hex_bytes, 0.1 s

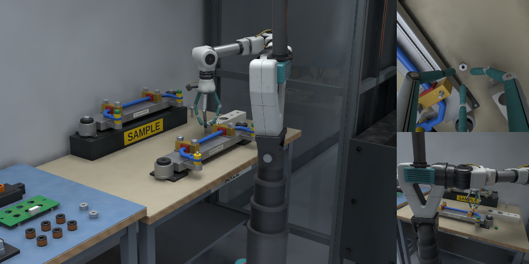R 36 734 2299, 1 100 -1, 15 1 99, 36, tips 0 -25 200, 21 12 199, -21 12 199. Base. Camera 1648, 0 32 95, 100 0 0

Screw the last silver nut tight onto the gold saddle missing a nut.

80180486B800800800CB0800800800800800800800800800800800800
